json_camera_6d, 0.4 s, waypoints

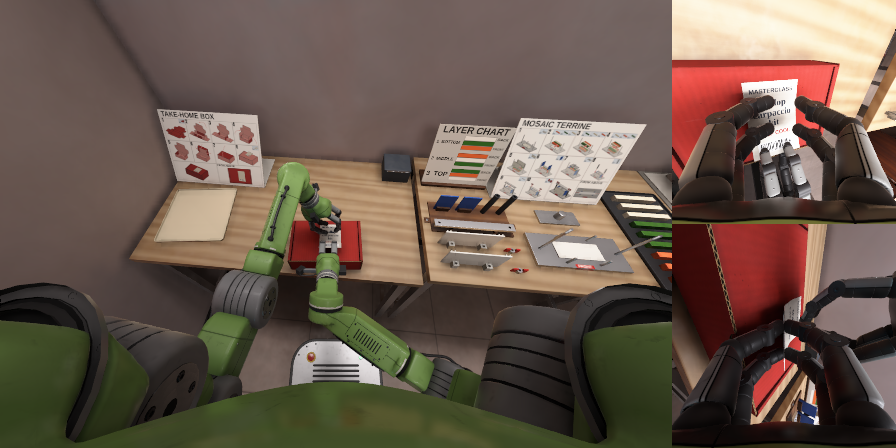R -24 79 753, 0 -46 89, 0 -89 -46, 0, tips 19 -5 146, 18 6 146, -18 6 146, -18 -6 146. L -19 8 778, 37 50 78, 93 -20 -31, 21, tips 19 19 147, 18 -19 147, -18 -19 147, -18 19 147. Base. Head 0 57. Camera 784, 0 -54 -84
{"right": {"position": [-0.024, 0.079, 0.753], "rotation": [-1.000, 0.004, 0.003, -0.005, -0.887, -0.461], "gripper": 0.000, "thumb": [0.019, -0.005, 0.146], "index": [0.018, 0.006, 0.146], "middle": [-0.018, 0.006, 0.146], "ring": [-0.018, -0.006, 0.146]}, "left": {"position": [-0.019, 0.008, 0.778], "rotation": [0.003, -0.840, 0.542, 0.929, -0.198, -0.311], "gripper": 0.021, "thumb": [0.019, 0.019, 0.147], "index": [0.018, -0.019, 0.147], "middle": [-0.018, -0.019, 0.147], "ring": [-0.018, 0.019, 0.147]}, "base": [0.000, 0.000, 0.000], "head": [0.001, 1.002]}

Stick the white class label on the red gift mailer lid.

{"right": {"position": [-0.024, 0.079, 0.753], "rotation": [-1.000, 0.003, 0.002, -0.004, -0.890, -0.457], "gripper": 0.000, "thumb": [0.019, 0.003, 0.142], "index": [0.018, -0.007, 0.140], "middle": [-0.018, -0.005, 0.141], "ring": [-0.018, 0.004, 0.140]}, "left": {"position": [-0.006, 0.022, 0.802], "rotation": [0.001, -0.843, 0.538, 0.928, -0.200, -0.314], "gripper": 0.022, "thumb": [0.019, 0.019, 0.147], "index": [0.018, -0.018, 0.147], "middle": [-0.018, -0.018, 0.147], "ring": [-0.018, 0.019, 0.147]}, "base": [0.000, 0.000, 0.000], "head": [0.002, 1.002]}
